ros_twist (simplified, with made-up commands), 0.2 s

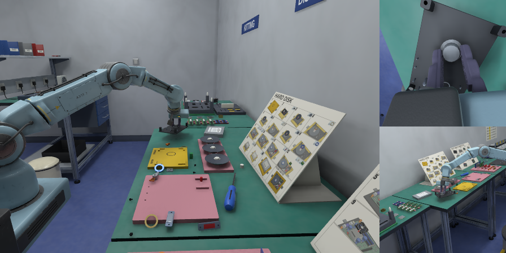R 662 -448 886, 42 3 -91, 5 -100 -1, 23. Base. Camera -508 -496 1219, 96 -3 -29, -3 -100 0

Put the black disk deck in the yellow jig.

twist: {linear: {x: -0.217, y: 0.010, z: 0.085}, angular: {x: -0.02, y: 0.04, z: 0.35}}
gripper: {position: 0.000}
cmd_vel: {linear: {x: 0.000, y: 0.000}, angular: {z: 0.00}}
